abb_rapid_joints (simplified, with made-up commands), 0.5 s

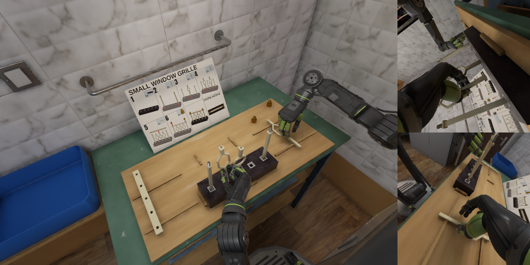R joints 42 40 -26 70 86 -103 -74, 464 -299 63, -17 1 -99, -1 100 1, 27, tips 15 26 124, 23 68 126, 6 68 125, -10 40 66, -22 39 60. L joints -14 13 -19 131 35 -32 -108, 422 57 132, 99 -3 -17, 2 100 -4, 5, tips 17 -36 124, 24 -56 125, 7 -55 125, -10 -43 56, -22 -42 51. Torso joints 449. Base. Camera 132 265 731, 61 -27 -74, -49 -87 -10
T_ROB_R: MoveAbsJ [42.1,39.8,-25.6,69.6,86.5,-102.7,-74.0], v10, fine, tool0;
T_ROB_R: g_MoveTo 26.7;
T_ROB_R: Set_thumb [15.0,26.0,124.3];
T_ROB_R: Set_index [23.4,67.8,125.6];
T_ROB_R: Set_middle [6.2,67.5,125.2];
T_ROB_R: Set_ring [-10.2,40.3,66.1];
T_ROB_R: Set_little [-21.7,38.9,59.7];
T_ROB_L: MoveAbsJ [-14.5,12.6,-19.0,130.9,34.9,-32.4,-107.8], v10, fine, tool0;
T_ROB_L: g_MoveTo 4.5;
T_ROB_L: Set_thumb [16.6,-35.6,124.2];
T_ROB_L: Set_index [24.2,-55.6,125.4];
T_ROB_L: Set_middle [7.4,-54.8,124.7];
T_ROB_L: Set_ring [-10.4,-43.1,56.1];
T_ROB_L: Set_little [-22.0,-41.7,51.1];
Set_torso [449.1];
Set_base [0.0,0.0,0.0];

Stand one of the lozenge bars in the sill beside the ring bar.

T_ROB_R: g_MoveTo 26.4;
T_ROB_R: Set_thumb [15.1,26.1,124.3];
T_ROB_R: Set_index [23.4,67.6,124.9];
T_ROB_R: Set_middle [6.2,67.6,125.2];
T_ROB_R: Set_ring [-10.3,40.4,65.8];
T_ROB_R: Set_little [-21.4,38.8,59.7];
T_ROB_L: MoveAbsJ [-14.9,13.8,-19.9,129.6,33.5,-30.8,-109.6], v30, fine, tool0;
T_ROB_L: g_MoveTo 0.0;
T_ROB_L: Set_thumb [18.2,-56.9,116.0];
T_ROB_L: Set_index [21.0,-45.5,121.2];
T_ROB_L: Set_middle [5.6,-44.8,119.9];
T_ROB_L: Set_ring [-10.8,-42.7,55.6];
T_ROB_L: Set_little [-21.6,-41.6,51.0];
